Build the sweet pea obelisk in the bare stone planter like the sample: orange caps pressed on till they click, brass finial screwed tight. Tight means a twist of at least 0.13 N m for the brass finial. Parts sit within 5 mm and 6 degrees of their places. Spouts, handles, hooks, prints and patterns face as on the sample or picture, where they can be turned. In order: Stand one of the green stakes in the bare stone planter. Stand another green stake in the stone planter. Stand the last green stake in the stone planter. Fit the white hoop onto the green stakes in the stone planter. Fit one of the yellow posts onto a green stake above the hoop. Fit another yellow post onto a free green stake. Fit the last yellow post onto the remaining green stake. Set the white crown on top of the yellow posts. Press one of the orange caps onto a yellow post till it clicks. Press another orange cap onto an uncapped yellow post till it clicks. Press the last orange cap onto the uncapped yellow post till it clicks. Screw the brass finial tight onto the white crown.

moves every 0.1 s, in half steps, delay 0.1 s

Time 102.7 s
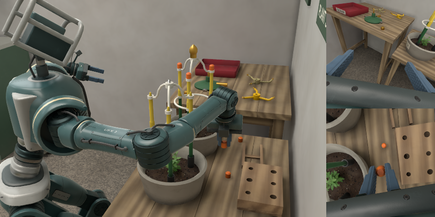C525 R544639485511594533595500470020e487601415 L419628627592536517515508401110e339671590

R477404502500538500500
R474406504501538502500e491458499
R469410508501536502500
R463412510500536500500
R458416514500536500500
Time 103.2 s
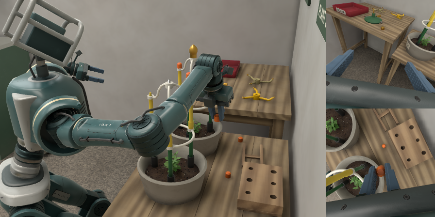C525 R538617486520594528582500443020e485593414 L419628627592536517515508401110e339671591

R452418521500536500500
R445424525500536500500
R441434529500536500500
R436448533501536502500
R436464533501532502500
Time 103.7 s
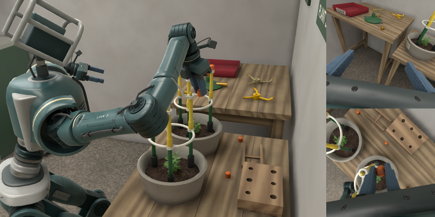C525 R522596493529594519556500417020e485580420 L419627627592536517515508401110e339671591

R447480529501526502500
R461492521500518500500
R479500512
hold
R500500500503500501500
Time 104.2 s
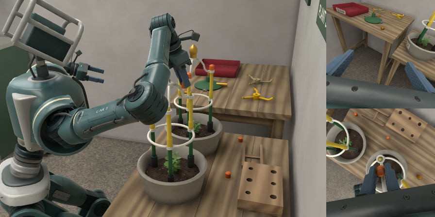C525 R513593498531594515544499410020e485576424 L419628627592536517515508401110e339671591

R502500499
R504500500
R513504506
R523510510498500501500e504496511
R526516511
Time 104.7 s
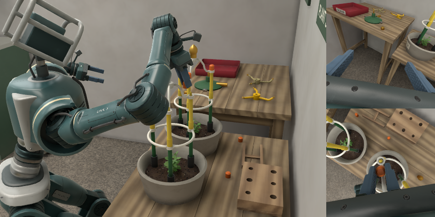C525 R516594499530594515544500410020e485576425 L419627627592536517515508401110e339671590

R521518509
R510520505501500502500
R503520501
R500520500
R500520500
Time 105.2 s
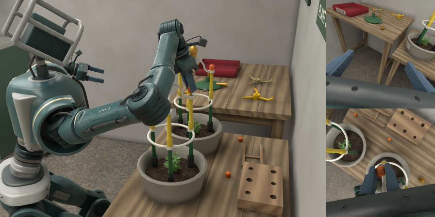C525 R518599500530594515544501410020e486578425 L419628627592536517515508401110e339671590

R500522500
R500526500
R500528500
R502536499
R502538499
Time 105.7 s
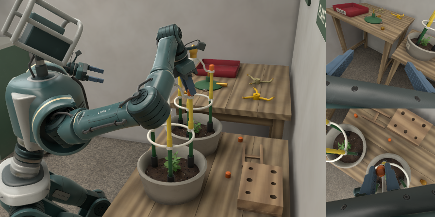C525 R518601500532593516544501410020e486579424 L419627627592535517515508401110e339671590

hold
hold
R504520499 L497498514
R504508499496500506510 L490494530
R503504501498500505509 L488492535
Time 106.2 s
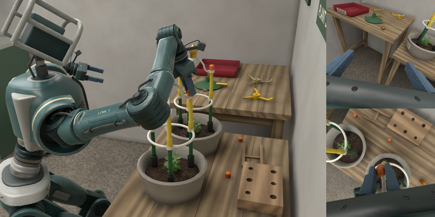C525 R518601500531594515544500410020e486580424 L418627630592536517515508401110e339670591

R500502500499500503513 L487494528
R499486496 L493496516
R501468491500498500524
R518452480500496500500
R539454472500494500508 L500500500
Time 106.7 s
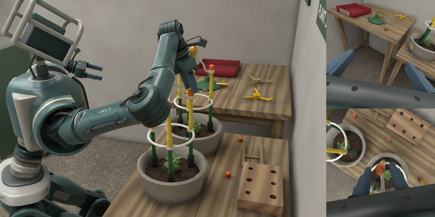C525 R520596498530594515545500411044e486578425 L416626634592536517515508401110e339669594

R554468468502490499500
R561490468502488499500
R563516469501486497500
R563538474503482497500e501526480
R557564480503476497500e501536474
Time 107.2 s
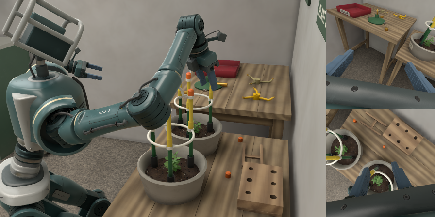C525 R535595490529594521556501417046e486581423 L416626634592536517515508401110e339669594

R551584487505472496500e503546473
R540596493505468496500e503552473
R531600497505466496500e497550471
R522602502504464494500
R519604505507464495500
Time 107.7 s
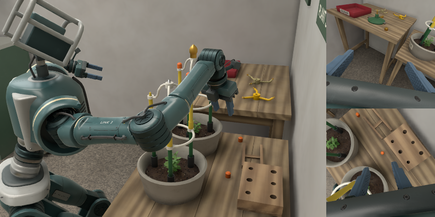C525 R545620488524591532578502437046e487594416 L416626634592536517515508401110e339669594

R516604507507464495500
R512604508505466496500
R509604512505468496500
R509606512505470496500
R509606512505472496500
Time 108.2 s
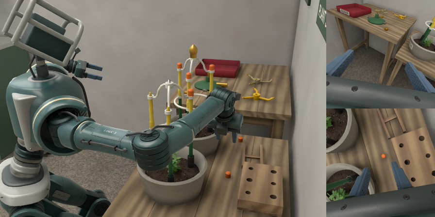C525 R549648491515589543593502463046e487605415 L416626634592536517515508401110e339669594

R509604512503476497500
R509600513503482497500e512530519
R509594513502486499500
R510574509502492499500
R509552507500496500500
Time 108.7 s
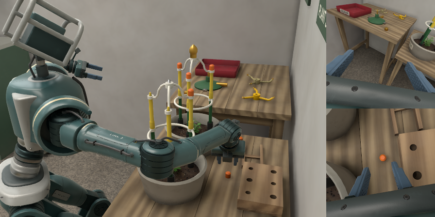C525 R552673494510587548598501479046e490614420 L416626634592536517515508401110e339669594

R506524504
R501508502
hold
hold
hold
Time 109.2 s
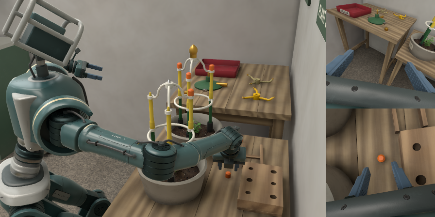C525 R552677495510587547598501479046e491616421 L416626634592536517515508401110e339669594

hold
R504518509500500500495
R506536521500500500489
R506546528
R507544525499498498495
R506540521
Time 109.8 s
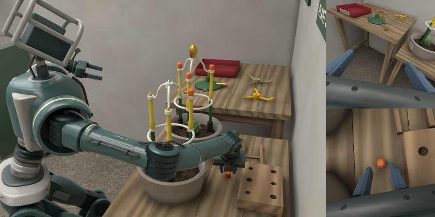C525 R554684499509588547598501480032e492619425 L416626634592536517515508401110e339669594

R505532518
R502518510
hold
hold
R500500500500500500469
hold
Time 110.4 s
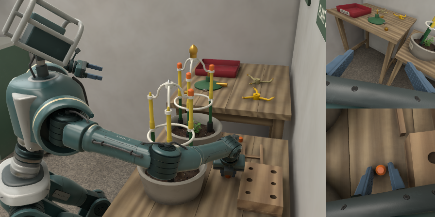C525 R554689502510588547598500480032e493622429 L416626634592536517515508401110e339669594

hold
hold
hold
hold
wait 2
R499478503500498500500
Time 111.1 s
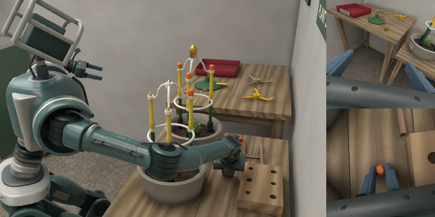C525 R554689502510588547598500480020e493622429 L416626634592536517515508401110e339669594

R496452506500492500500
R492430518500482500500
R486426529501476502500
R484436532500478500500
R486456525500484500500
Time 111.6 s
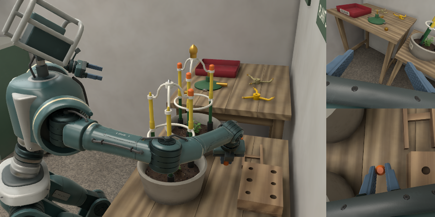C525 R552675506503587548600500493020e494617430 L416626634592536517515508401110e339669593

R492478514
hold
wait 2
R500498500 L500498500
R500488500e500482500 L500488500e500488500
R500474500e500468500 L500474500e500474500
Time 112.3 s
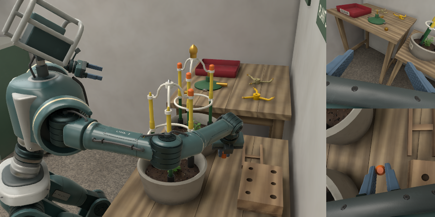C525 R551670509501587549600500498020e495615432 L416626634592536517515508401110e339669594

R500462500e500460500 L500462500e500462500
R500452500e500456500 L500452500e500454504
R500446500e500452500 L500446500e499450509
R500450500e500454500 L498452501e500454504
R500458500e500458500 L500458500e500458500
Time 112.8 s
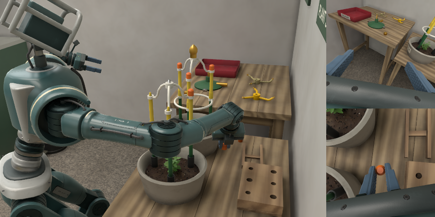C525 R551658509501587549600500498020e495602431 L416614634592536517515508401110e338656595

R500460500e500458500 L500460500e500458500
R500460500e500460500 L500458500e500460500
R500458500e500460500 L500458500e500458500
R500460500e500458500 L500460500e501458497
R500458500e500456500 L500458500e499458498
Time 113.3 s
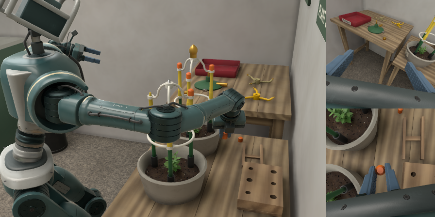C525 R551647509501587549600500498020e495591431 L416603634592536517515508401110e338645595

R500458500e500458500 L500458500e500458500
R500458500e500460500 L500458500e500458500
R500458500e500458500 L500458500e500458500
R500464500e500460500 L500462500e500462496
R500474500e501464502 L500474500e501468487
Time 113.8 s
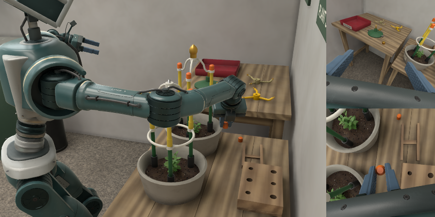C525 R551636509501587549600500498020e495580432 L416591634592536517515508401110e339634595

R500488500 L500488500e500484489
hold
hold
hold
R500498500
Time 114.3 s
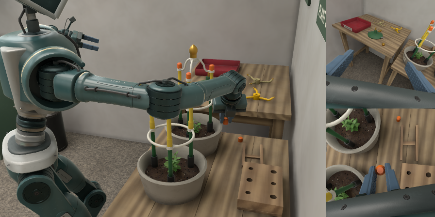C525 R551634509501587548600500498020e495578432 L416589634592536517515508401110e339632594

hold
B501502496
B503505488
B505509478
B507513468
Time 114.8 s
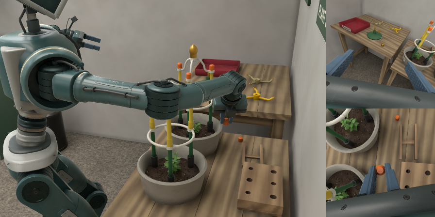C525 R551633506502587548600500495020e493578430 L421589635592536514512508401110e342632597

B510518459
B512522450
B514524442
B516527435
B518529430
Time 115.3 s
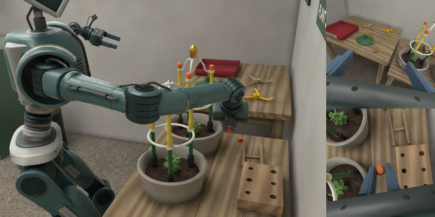C525 R550633490511587547598500478020e483578426 L444589639593536498495508400110e357632613

B519531425
B520532422
B521534419
B521534418
B521534418
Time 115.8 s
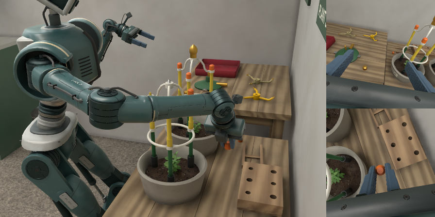C525 R543633461525587542586500449020e456578421 L488589636588536469464508407110e401632639

B521533419
B520532423
B518530427
L500500500 B517528433
B515525439
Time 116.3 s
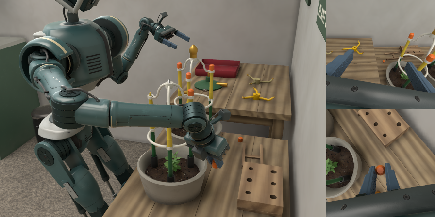C525 R529633438535587533568500427020e435578424 L525589622576536446440508421110e442632649

B513522446
B511519453
B509516463
B507512473
B504507483
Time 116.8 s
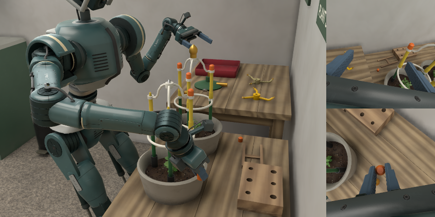C525 R518633427540587527556500417020e423578428 L544589609567536434428508431110e466632649

B502503492
hold
hold
hold
hold
R492484514
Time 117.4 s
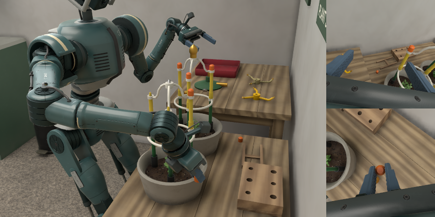C525 R517633426541587527555500416020e422577429 L545589608566536434427508432110e468632649

R483466528
R473446542
R466434552
R462428557500498500500
R460426558
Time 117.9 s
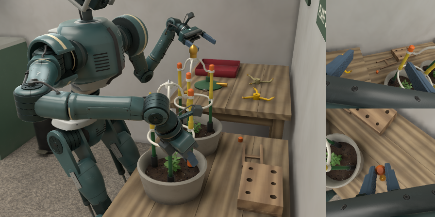C525 R511621436541587526555500416020e412571426 L545589608566536434427508432110e468632649

R460428558
R461430560
R462432564502498499500
R463436570
R465444571e484472502
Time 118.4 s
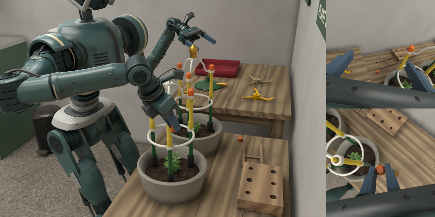C525 R500603452541587527556500417020e404565426 L545589608566536434427508432110e468632649

R471452569501498502500
R478464555
R485476540
R493488520
R498496507
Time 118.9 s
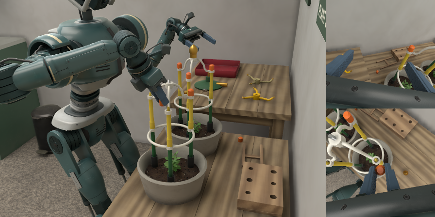C525 R494593466540588527556500417020e403561426 L545589608566536434427508432110e468632649

hold
R500500500
R501500502
R511504511
R522508519
R525516520
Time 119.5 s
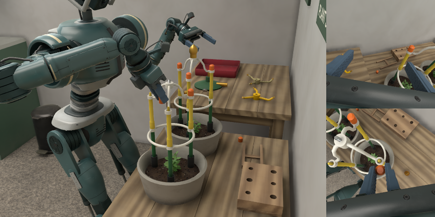C525 R495593469540588527556500417020e406560426 L545589608566536434427508432110e468632649

R519518516
R511520511
R504520505
R500520500
R500520500
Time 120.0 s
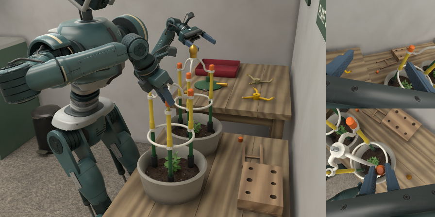C525 R499598472540588527556500417020e409562426 L545589608566536434427508432110e468632649

R500522500
R500526500
R498526501
R498534501501500502500
hold
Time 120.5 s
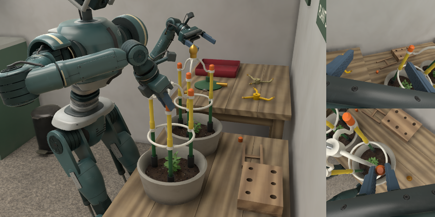C525 R499601472541587527556499417020e408563426 L545589608566535433427508432110e468632649

R497534499
hold
hold
R497540499
R498546501
hold
